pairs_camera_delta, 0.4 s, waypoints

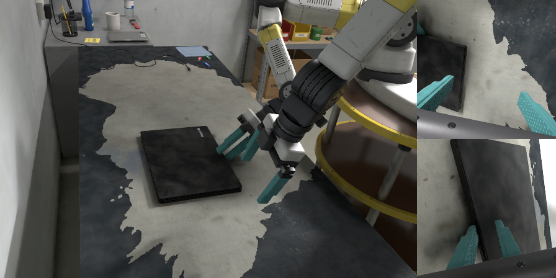R 49 43 1048, -76 64 14, -58 -56 -60, 31. L 106 85 786, -35 69 64, 23 72 -66, 110. Camera 1323, 9 -84 -54

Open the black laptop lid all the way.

R: position x=-6 y=-20 z=-15 rotation rx=-0.1 ry=-0.2 rz=+0.5 grip=-1 | L: position x=+0 y=+0 z=+0
